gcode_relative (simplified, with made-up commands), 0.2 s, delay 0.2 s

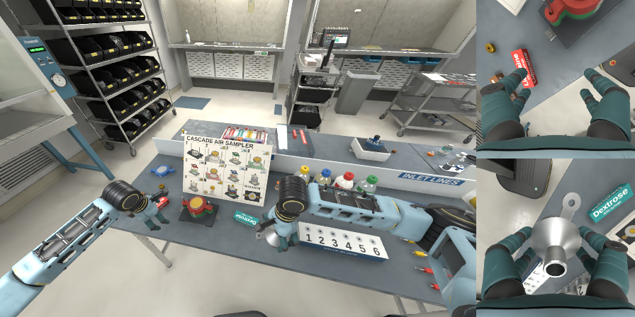R 343 -158 162, 0 0 -100, 95 31 0, 65, tips 19 -41 131, 19 41 131, -19 40 131, -19 -40 131. L 481 275 116, 27 -3 -96, -83 -51 -22, 82, tips 19 49 131, 19 -49 131, -19 -50 131, -19 50 131. Base. Camera 136 -8 699, 73 -7 -67, -10 -100 0

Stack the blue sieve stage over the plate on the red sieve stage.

T1 G91 G1 X0.0 Y0.0 Z0.0 A0.0 B0.0 C0.0 S50.2
T2 G91 G1 X-0.9 Y9.3 Z-1.7 A0.1 B3.2 C-3.9 S82.5
